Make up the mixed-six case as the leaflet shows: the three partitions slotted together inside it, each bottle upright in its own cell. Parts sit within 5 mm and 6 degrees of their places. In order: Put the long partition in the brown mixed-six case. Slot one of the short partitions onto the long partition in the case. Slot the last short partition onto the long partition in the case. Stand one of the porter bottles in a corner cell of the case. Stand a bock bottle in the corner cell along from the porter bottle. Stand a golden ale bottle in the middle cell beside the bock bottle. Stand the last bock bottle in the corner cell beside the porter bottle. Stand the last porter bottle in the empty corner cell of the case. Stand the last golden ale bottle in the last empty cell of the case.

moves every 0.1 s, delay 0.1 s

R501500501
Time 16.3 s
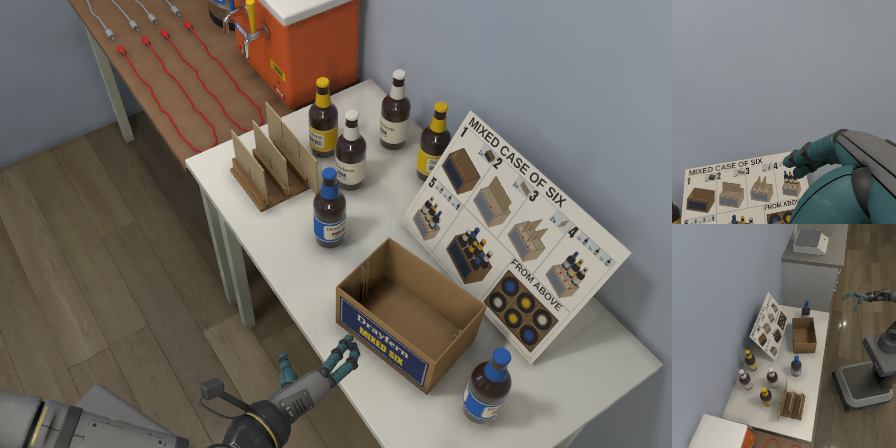C553 R495713356510544589594465506080t513490603i518589604m503590605e393680322

B502502495
B509508484
B519515468
B528522452
B535527439
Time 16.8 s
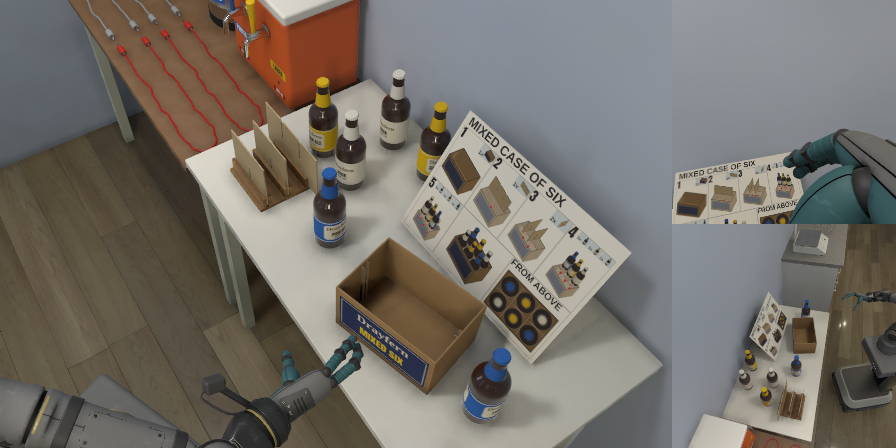C553 R497713357516543589594465500080t513490603i518589604m503590605e393680327

B540531430
B543532426
B544532426
B541531430
B536528438
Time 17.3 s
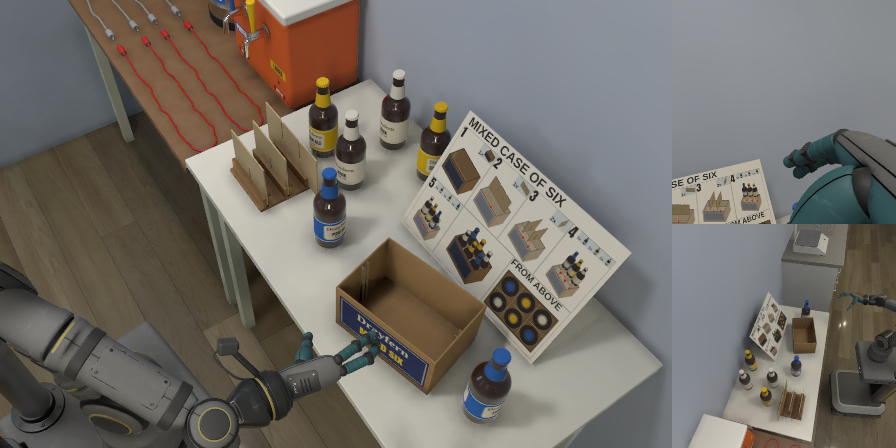C553 R504713361537544582591465477080t513490603i518589604m503590605e395680356

B528522450
B519515466
B509508483
hold
hold
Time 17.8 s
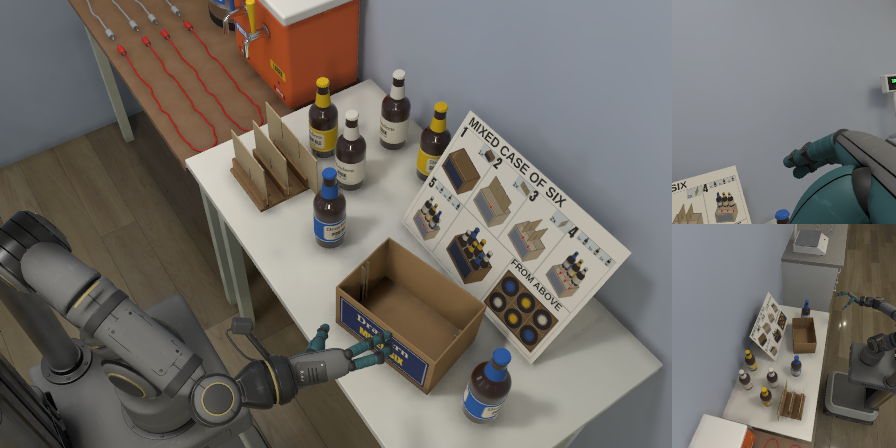C553 R508713363547544576587465466080t513490603i518589604m503590605e401680374

hold
hold
R501494501t500501501i500499501m500498500
R501485500t500507501i500493501m500493500
R501471500t500511501i500488501m500488500
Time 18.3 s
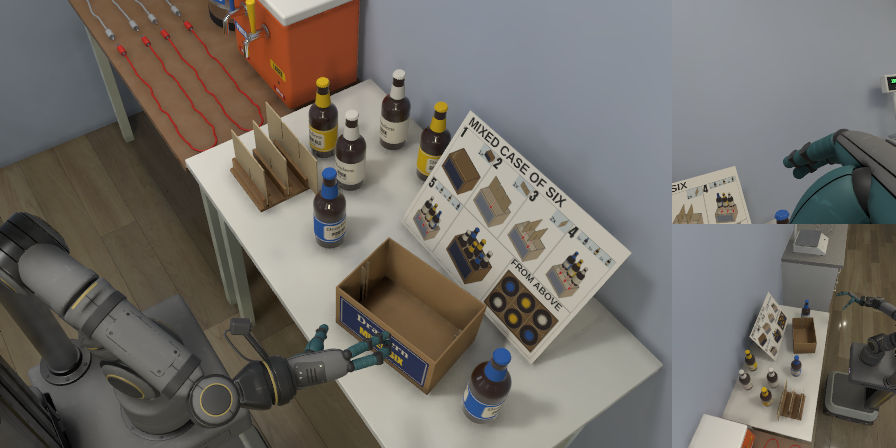C553 R508713362547544577587465466080t513490603i518589604m503589605e401680374

R501458500499499501500t500514501i500490500m500488500
R502445501499498501500t500513500i500494499m500488500
R502437503499496501500t500512500i500493499m500488500
R503437508499495501500t500512500i500490500m500488500
R505444516498494502500t500513500i500489500m500488500e507497502
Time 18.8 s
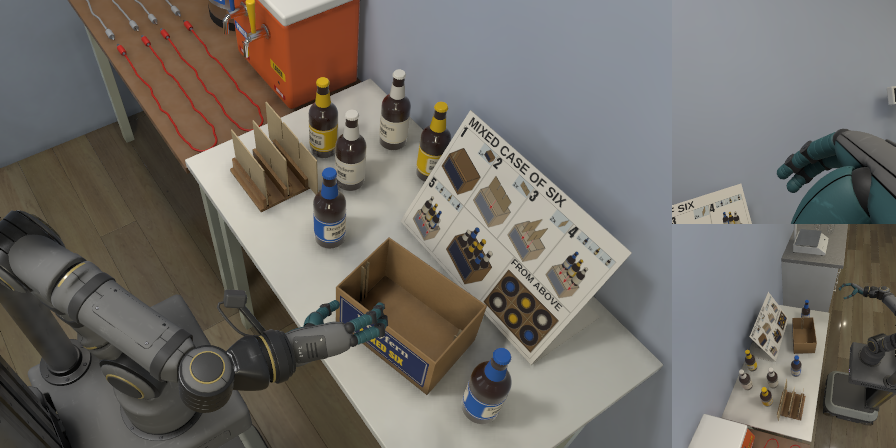C553 R508692363545545577589466469050t513509605i518573606m503570605e399682376

R507459530498494502500t500511500i500489500m500488500
R509475542497493503500t500510500i500488500m500489500
R511492554497492503500t500503500i500494500m500495500
R513505562497491503500t500504500i500494500m500496500
R514514566497490503500t500503499i500497499m500498499
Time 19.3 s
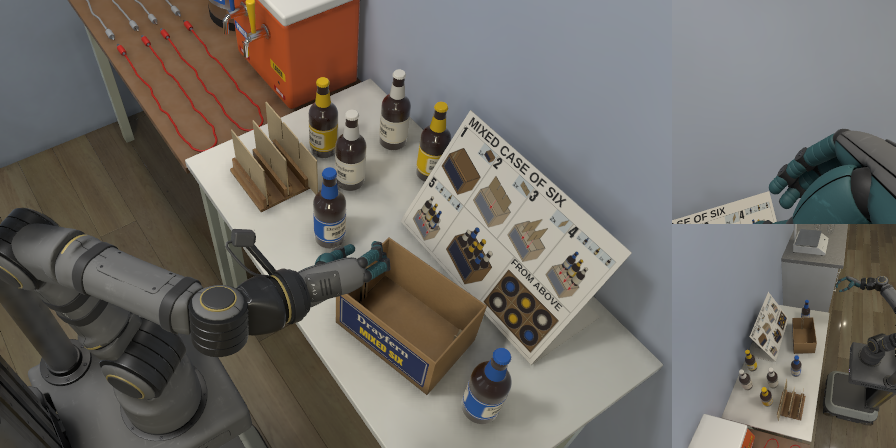C553 R510679378535550579593469479022t513522605i518558606m503556605e400681376

R514518568497490503500t501512496i500491497m500495498
R513520568496490504500t500501500i500498500m500499500
R513521568496490504500t501507498i500494499m500497499e513494498
R513521568496490504500t499496502i500502501m500502501e517493498
R513521568497490503500e522492497
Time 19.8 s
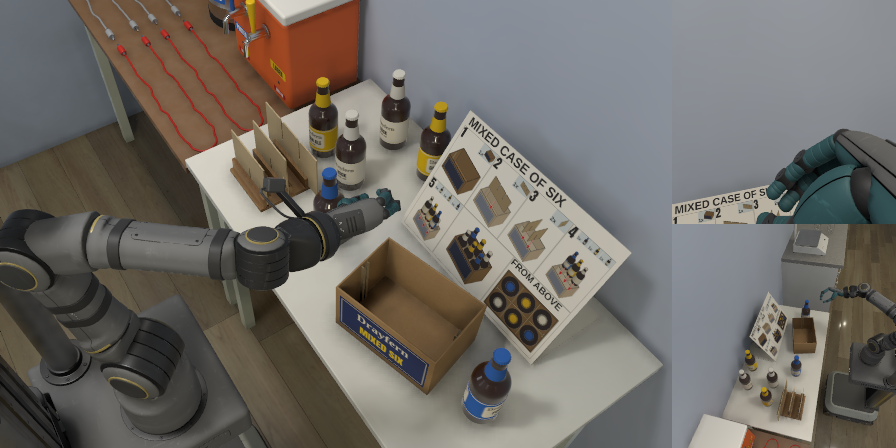C553 R515687406520556580596473495009t513529603i518551604m503552604e403680375

R512521568497490503500m500502501e525491496
R511521568497490503500
R509522568496490504500t500499500
R508523568496490504500
R506524568497490504500
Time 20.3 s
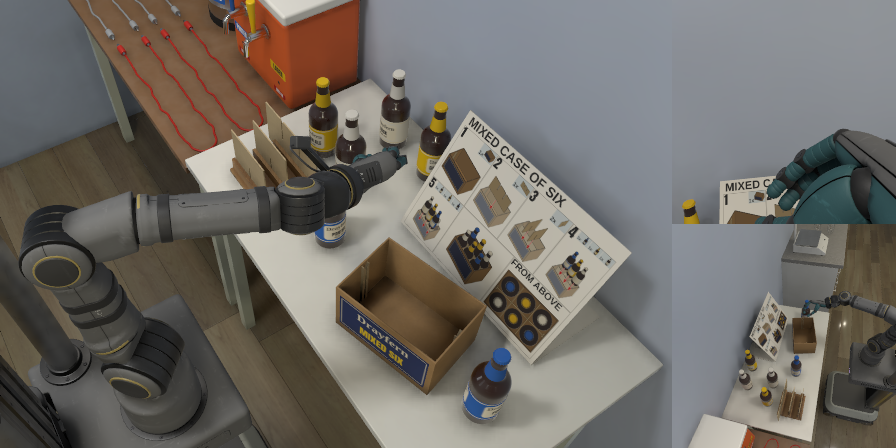C553 R518696435506561579597478510015t512525605i518553605m503554605e414676373

R505525568497491503500
R502525568497491503500
R500525567497491503500
R496526566497490503500
R494527565497490503500
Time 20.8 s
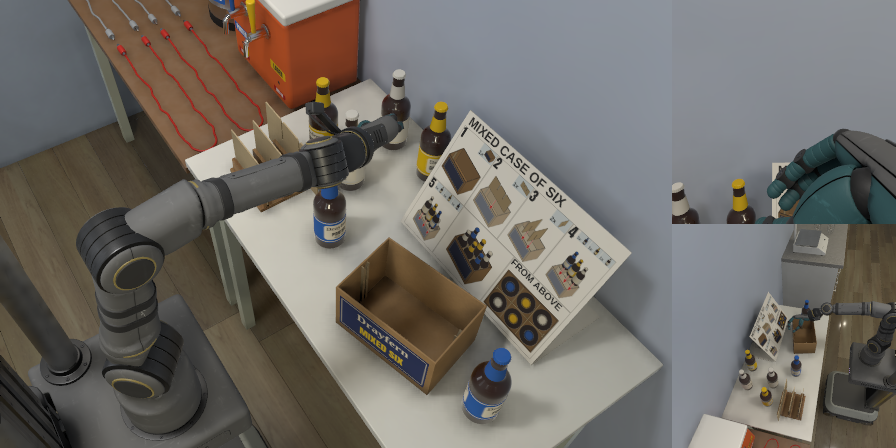C553 R518707463491565575596484525016t512525605i518553605m503554605e434675371

R489529564496490503500
R485531563496491504500
R479534560496491504500
R475535557496491504500
R469536552496491503500
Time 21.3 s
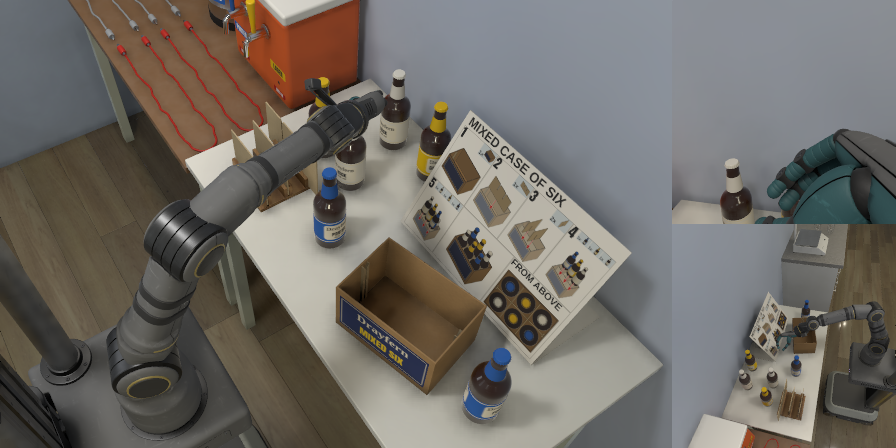C553 R511719489477568570592491539016t512525605i518553605m503554605e452681380

R464536548497491503500
R458536544497491503500
R455536541497492503500
R454536538498493502500
R453538536498494502500
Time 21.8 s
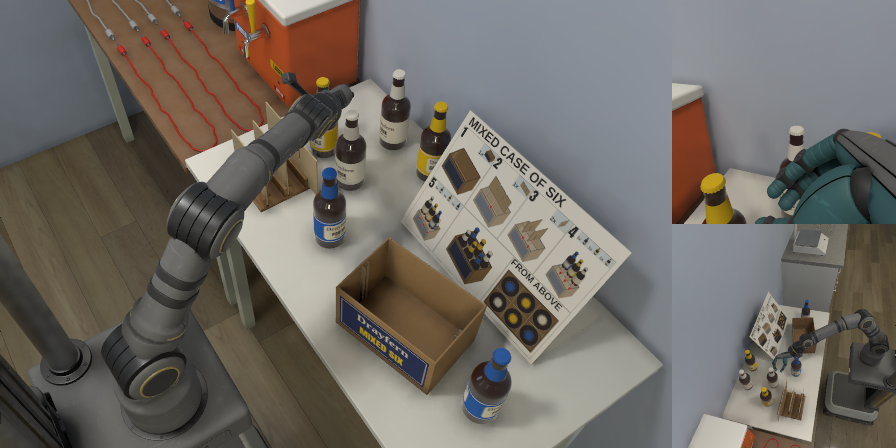C553 R494734508466570562586497551016t512525605i518553605m503554605e456687393

R456541533
R460544529499497501500
R469545523499498501500
R478543516
R487535509
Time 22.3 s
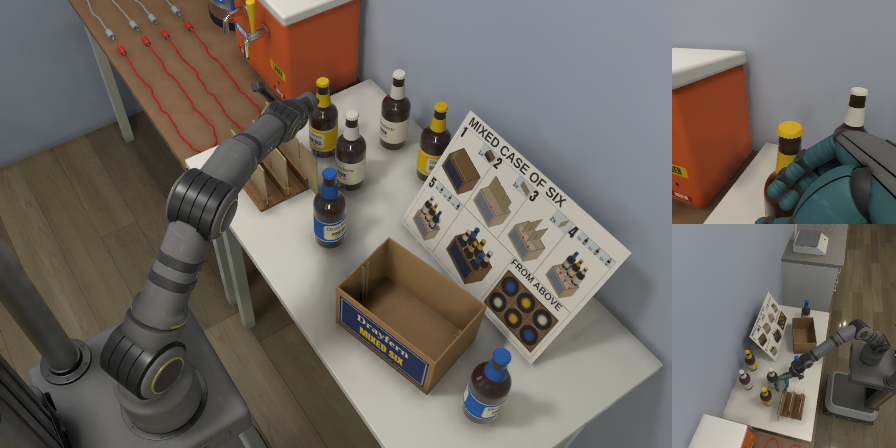C553 R477752521461571559583500555016t512525605i518553605m503554605e452693405

R493526504
R498515501
hold
R501502499
hold
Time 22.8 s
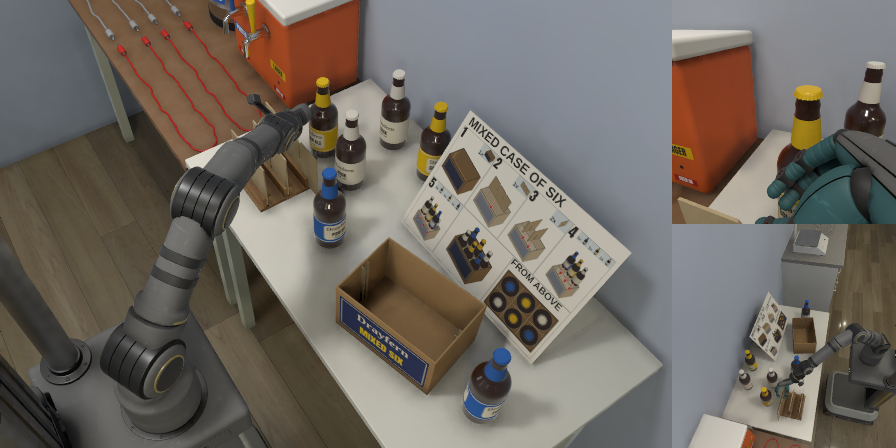C553 R474761523461571559583500555016t512525605i518553605m503554605e452697410

hold
hold
hold
R502498498
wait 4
R502505497
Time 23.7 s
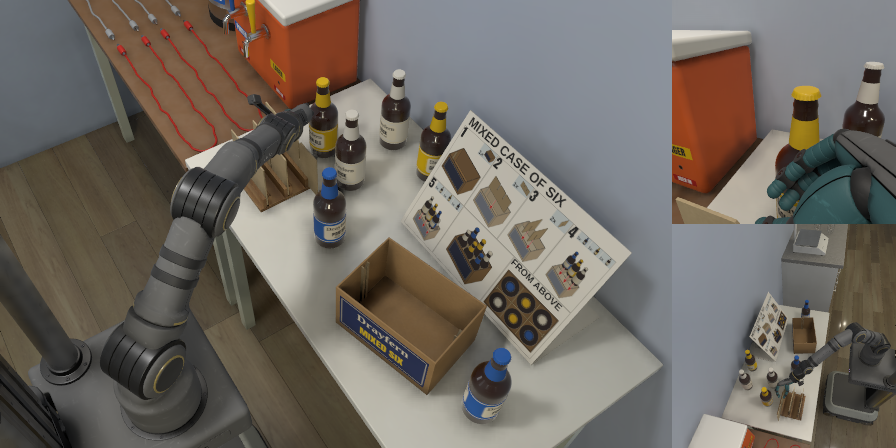C553 R474761522461571559583500555016t512525605i518553605m503554605e453697410

R503512494
R504523493
R503529493501499500500t500503500i500499500m500497500
R502529495t500505500i500496500m500495500
R501524497t500505500m500495500
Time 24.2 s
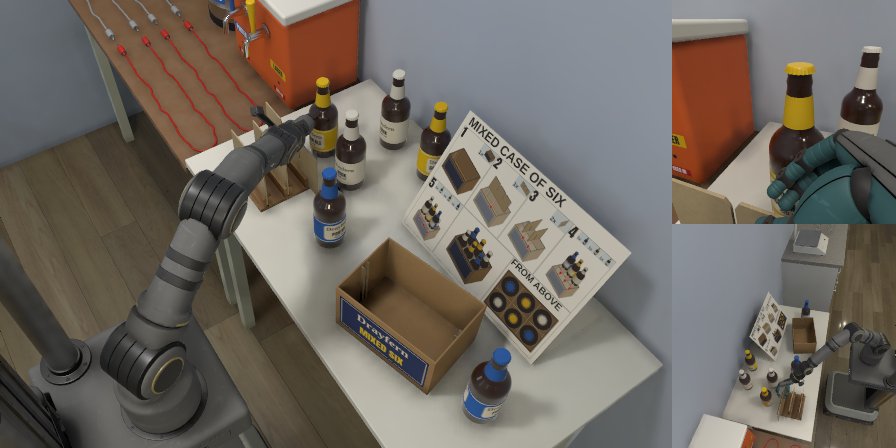C553 R475768520461571559583500556014t512526605i518553605m503553605e455699410

R500515498500500500500t500505500i500496500m500495500
Rt500505500i500496500m500495500
R501502499t500505500i500496500m500495500
Rt500505500i500496500m500495500
Rt500500499i500495500m500499499
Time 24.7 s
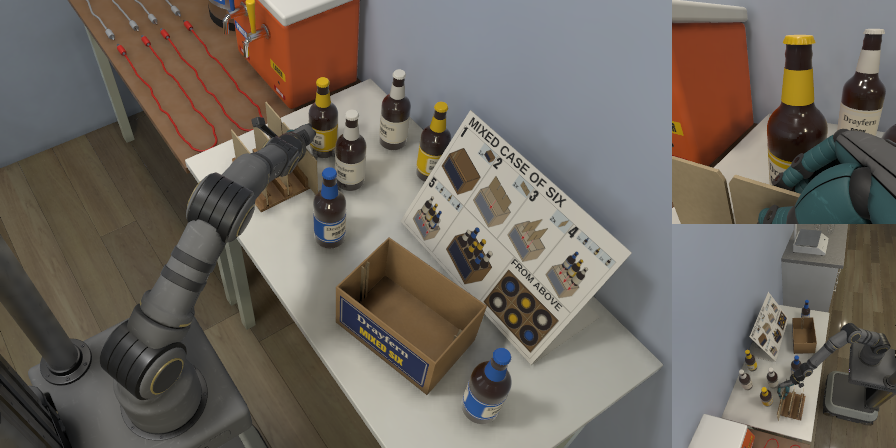C553 R475773520461571559583500556001t513532605i518547605m503546606e458702411

Rt500502499m500498499
Rt500505498i500499499
hold
Ri500501499
Rm500498499
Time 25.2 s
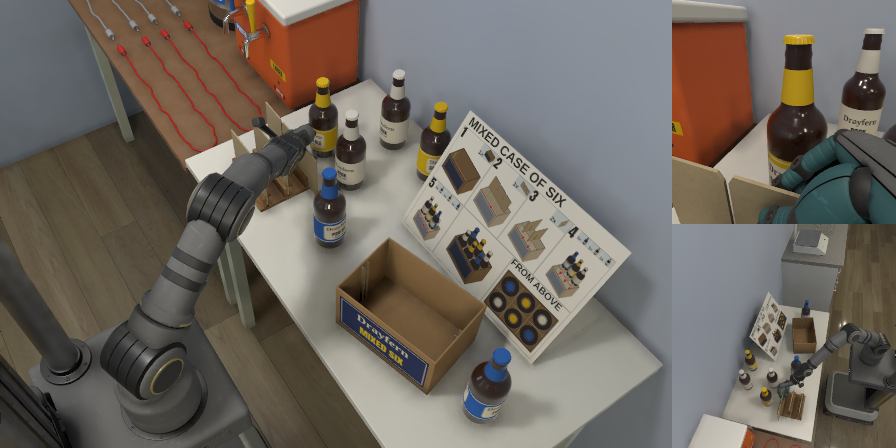C553 R476774520461571559583500556000t513533605i518546605m503545606e458702411

R500496499
R500490499
R501478499
R502465497
R504452494
R506442489
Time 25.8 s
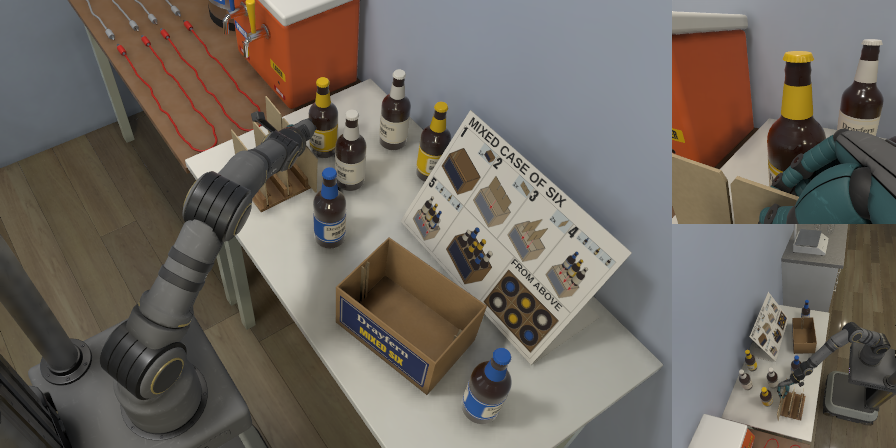C553 R476770520461571559583500556000t512533605i518546605m503545606e456699409

R509436484
R512434479500499500500t501504499i500497499
R514435475
R516437471499497500500
R518441467499497500500
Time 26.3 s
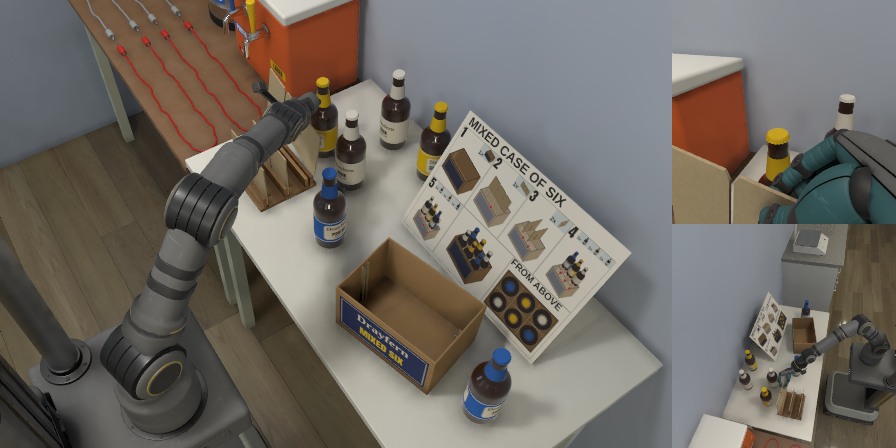C553 R479743513460571559583500556000t513533605i518546605m503545606e453689398

R521444462499496499500
R524449458499496499500
R526455453499496499500
R529463449499496500500
R530470445499495500500
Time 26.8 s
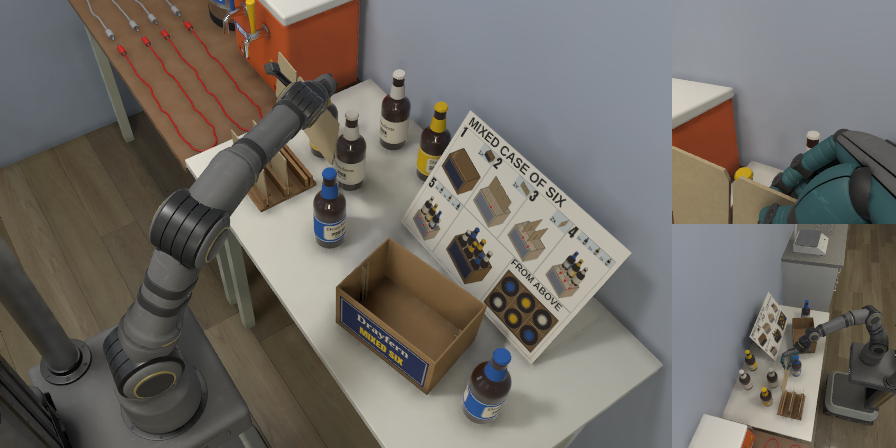C553 R487722500459572556580499559000t513533605i518546605m503545606e452682385

R532478443499495500500e498494471
R534485440499495499500
R535491439499495499500
R535495438499495499500
R535497438499495500500
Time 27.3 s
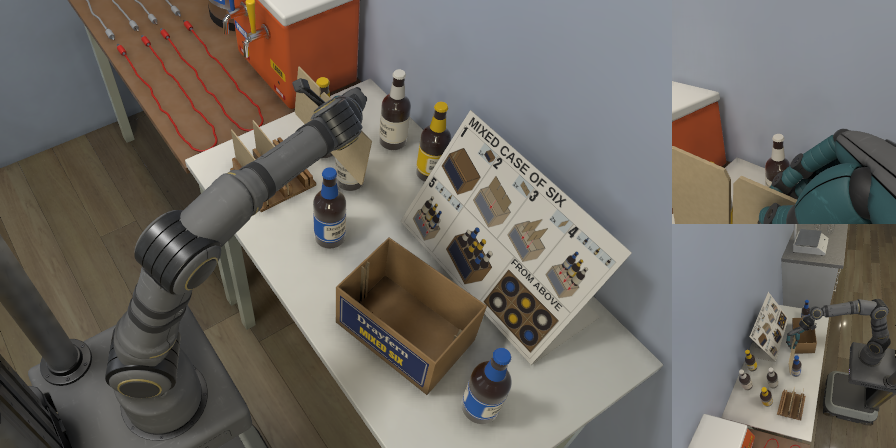C553 R501711474456573552576499565000t513533605i518546605m503545606e451679373

R536499437499496500500
R536500437499496500500
R536502437499496499500
R535503437498495499500
R534505438
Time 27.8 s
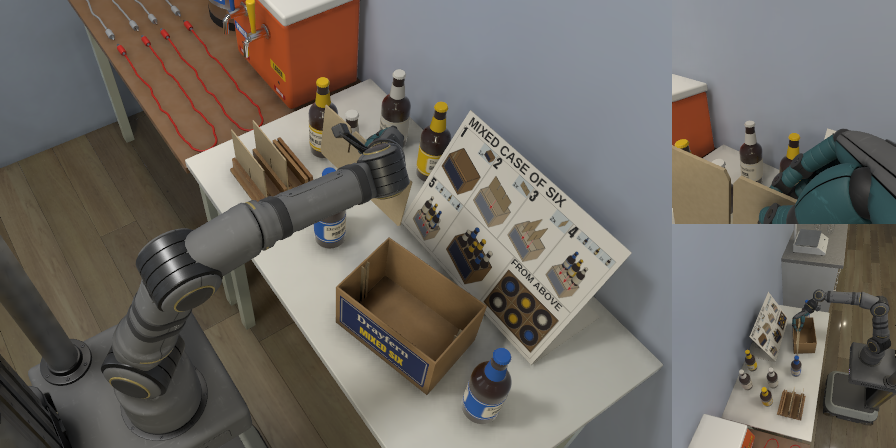C553 R516711449454574548572499569000t513533605i518546605m503545606e453679366

R534510439499496500500
R532516442499496500500
R529526447499496500500
R526535454499497499500
R520543463
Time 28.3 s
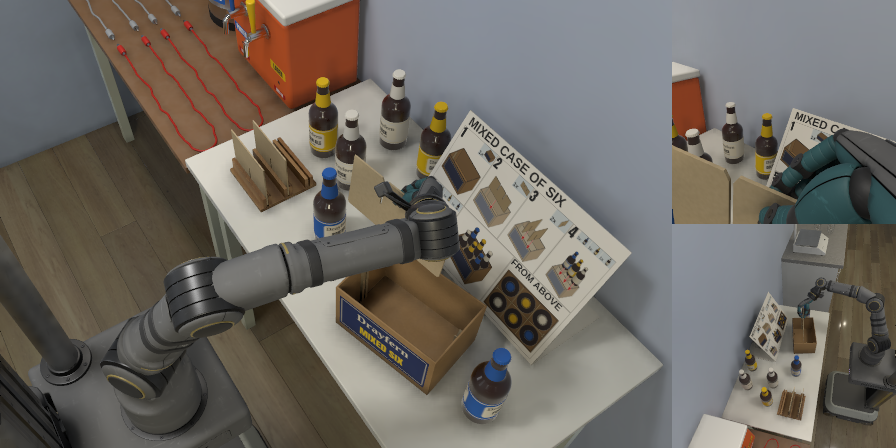C553 R529716424452576545568500573000t513533605i518546605m503545606e461684359

R515545473
R510541482499499500500
R506532490
R503522495
hold
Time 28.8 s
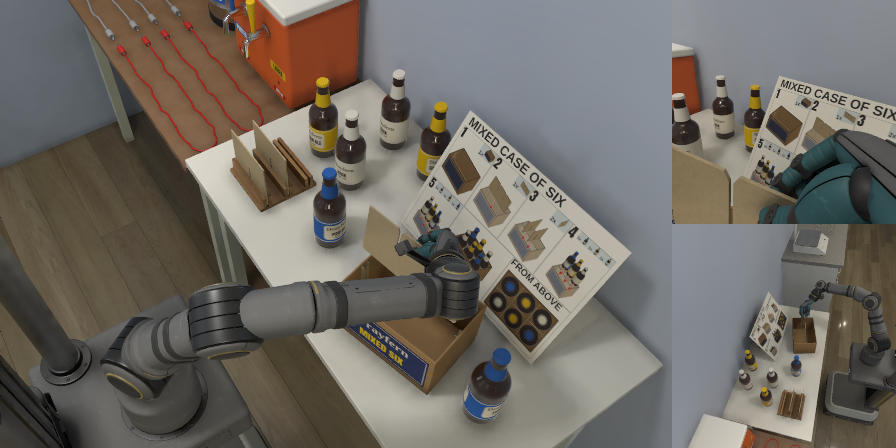C553 R536732413452576543566500575000t513533605i518546605m503545606e467689354

hold
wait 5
R500500501
hold
hold
R499501500500498497500
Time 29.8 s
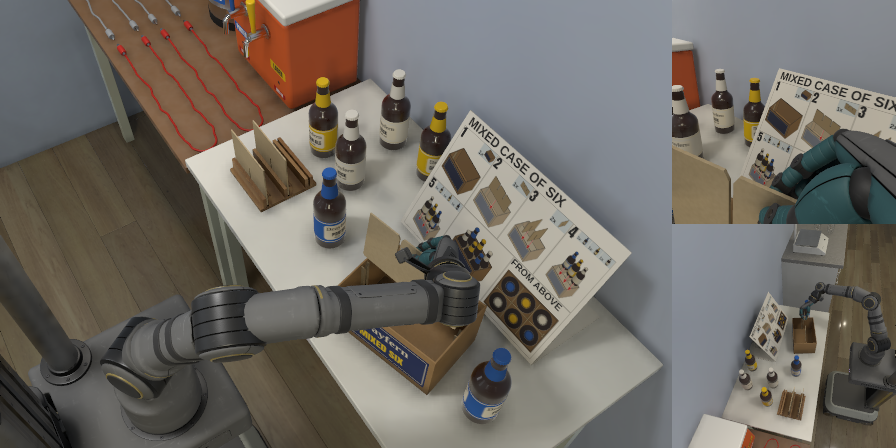C553 R536735413452576543566500575000t513533605i518546605m503545606e468690354

R498502500500497494500e497499495
R497504501500496491500
R497506501500496490500
R498510501500497493500
R499512500500498496500
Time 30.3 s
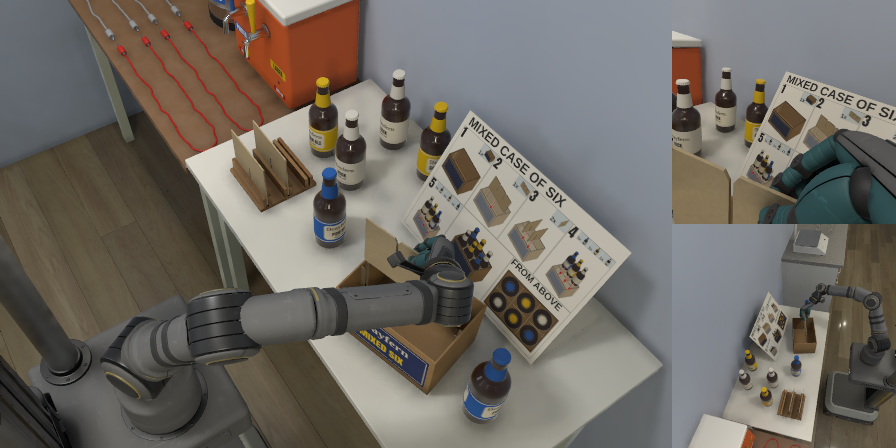C553 R535737413457580541563495577000t513533605i518546605m503545606e467689353

R498513501
R498512502
R499512501501500501500
R501512499502500503500
R503514497503500504500
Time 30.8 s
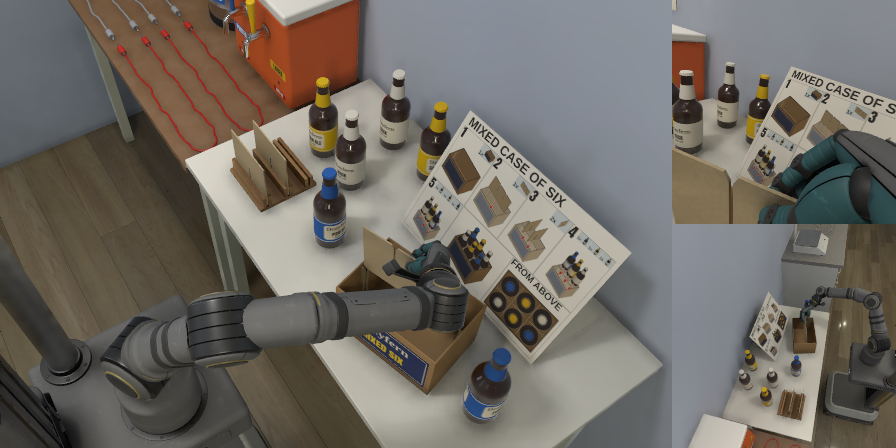C553 R535742413459582541561492578000t513533605i518546605m503545606e467689352

R504516497503500504500
R504520497
R503524498502500502500
R502528499
R501530499
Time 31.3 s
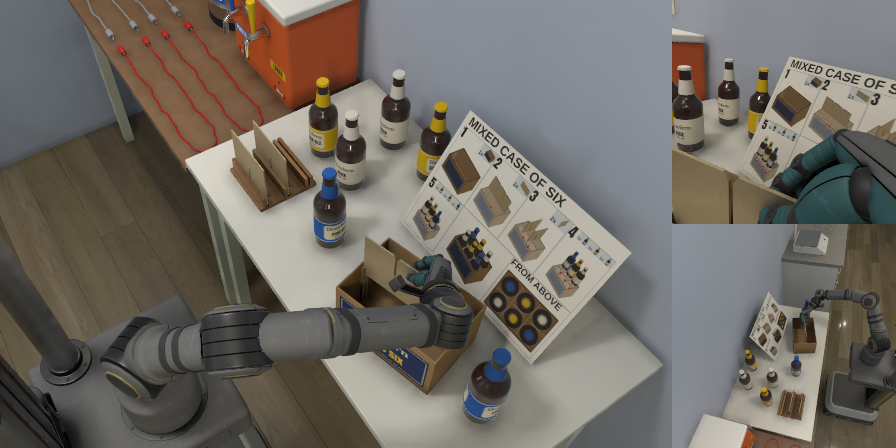C553 R536750412455578544562492578000t513533605i518546605m503545606e471693350

R500531500
R500531500
R500534500
R501535500
R500533500
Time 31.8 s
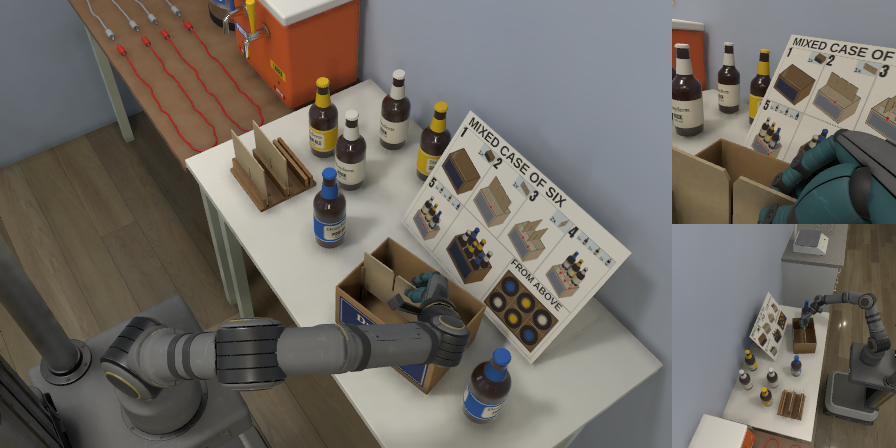C553 R536762412454577544562492578000t513533605i518546605m503545606e475698348

R500528500
R500520500
R500513500t500503499i499498499
R500507500t500501500i500499500m500499500
Rt500499500i500501500m500501500
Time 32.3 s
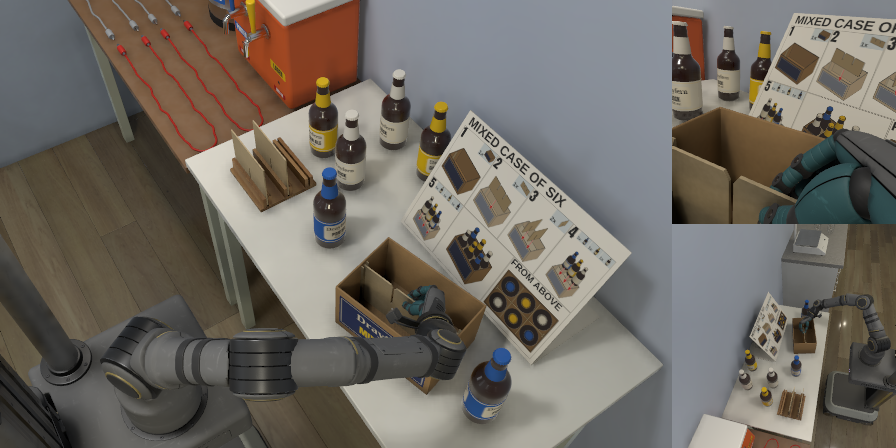C553 R536773412454577544562492578000t513533605i518546605m503545606e478703347

Rt500499500i500502500m500502500
Rt500498500i500502500m500503500
Rt500497500i500503500m500503500
Rt500494500i500506500m500507500
Ri500504500
hold
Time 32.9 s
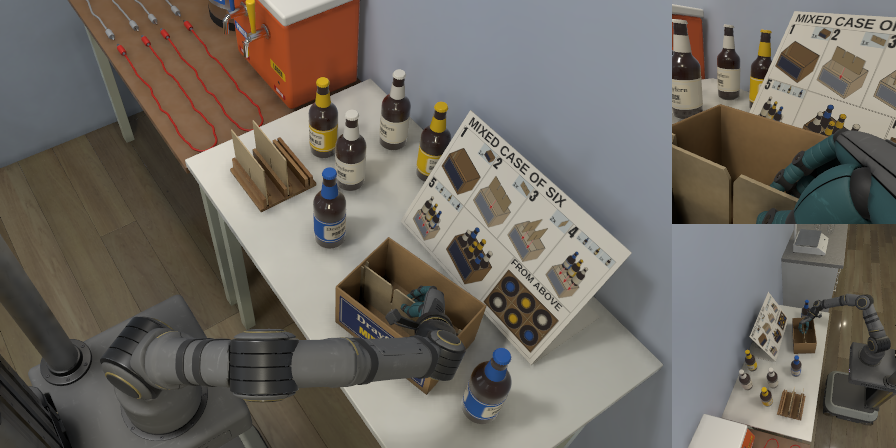C553 R536774412454577544562492578010t513528605i518551605m503551606e479704347

Rm500501500
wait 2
R499494500t500499500i500501501
R498487500m500501500
R493474501i500501500
R488464502
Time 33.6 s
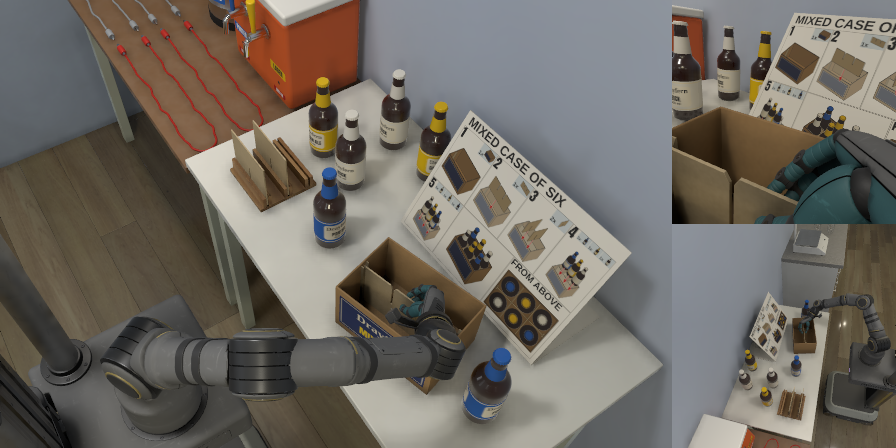C553 R536772412454577544562492578015t513526605i518553606m503553606e478703347

R478456504
R470453507499501500500
R461455513499503500500
R455460520498504500500
R451469530497506499500
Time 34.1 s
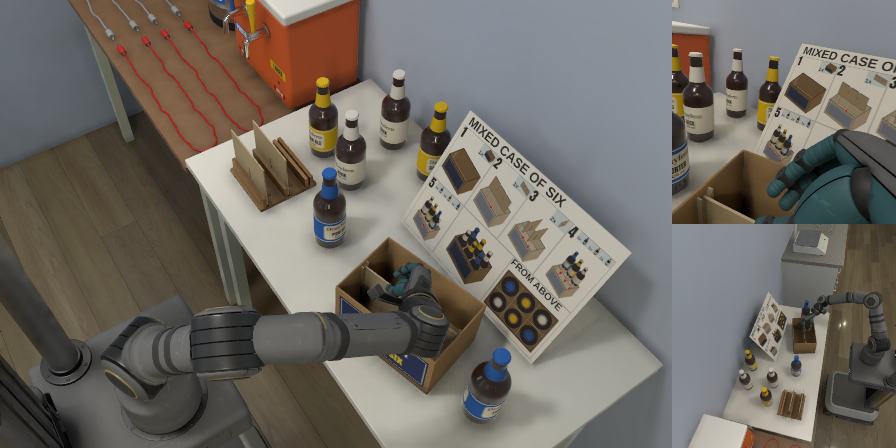C553 R527755414456578544563492577016t513525605i518554605m503554606e466690349

R450477537496507499500
R452486544496508499500
R454492548495508500500
R457497552495508500500
R458500554495508499500
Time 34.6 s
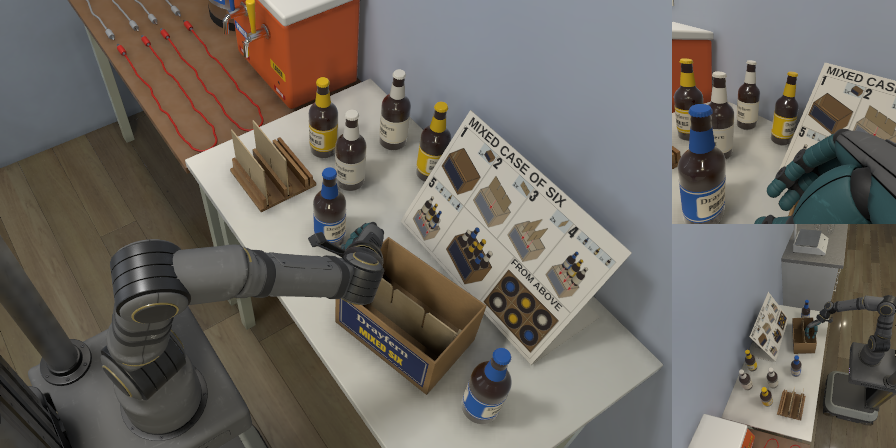C553 R506746429462581544571495571016t513525605i518554605m503554606e442676363

R460502556496509499500e454500538
R461503556496509499500e458503532
R461503557496509499500e465505526
R462504557496508499500e471506521
R462503557497506499500e475507520
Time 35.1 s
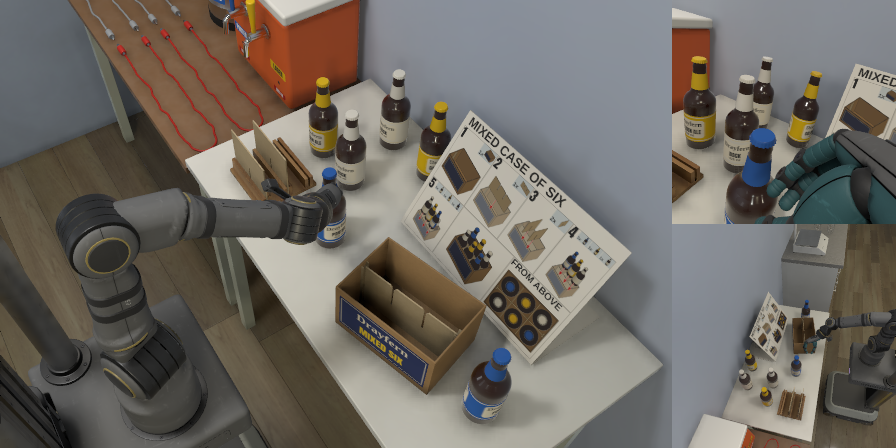C553 R489747452468585543579499561016t513525605i518554605m503554606e424676378

R462503557498505499500e475510525
R462502557499503499500
R462503557499502499500
R462504556
R463505555500501500500
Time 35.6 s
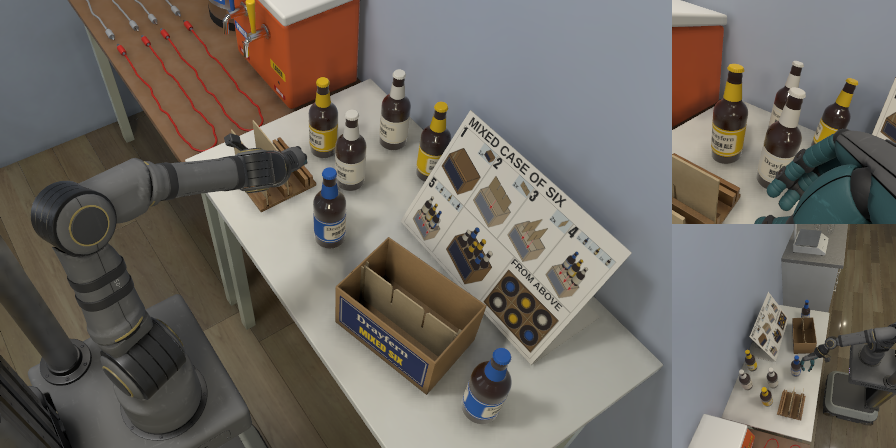C553 R473748475472587541583500556016t513525605i518554605m503554606e413680389

R465509552
R469514547
R475520537
R482523527
R489522516
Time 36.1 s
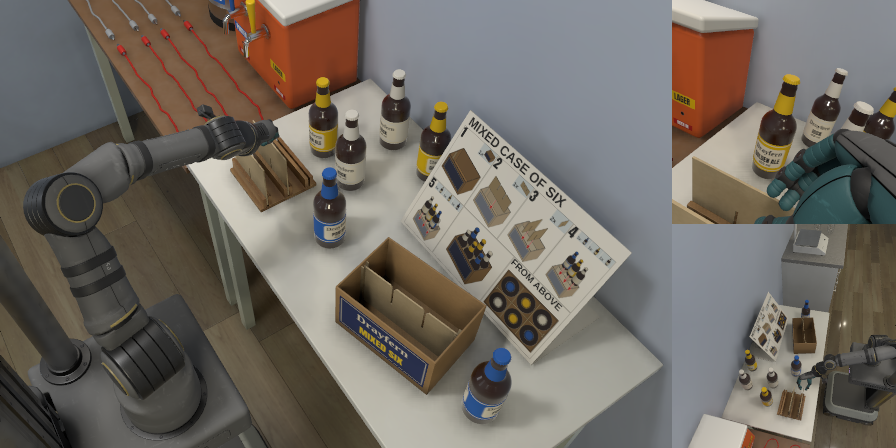C553 R458753496473587541583500555016t513525605i518554605m503554606e403691402

R495518508
R498511503
hold
hold
hold
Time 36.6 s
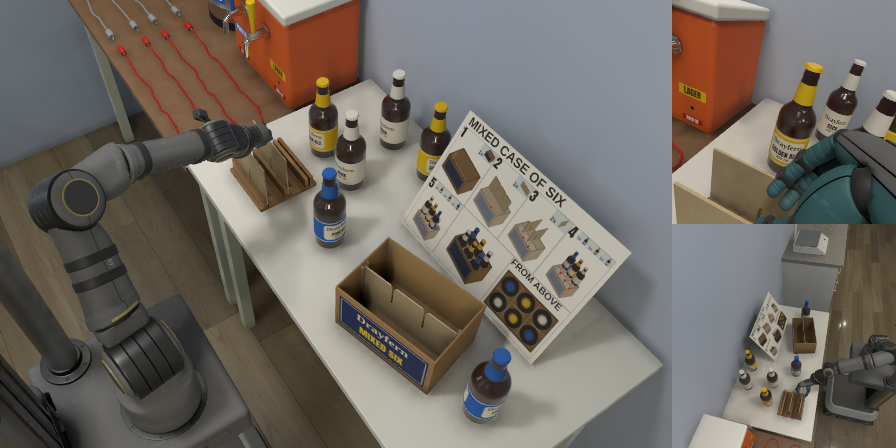C553 R455760501473587542583500555016t513525605i518554605m503554606e402694406

hold
hold
hold
hold
R502499499
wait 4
R501506499
R501514499
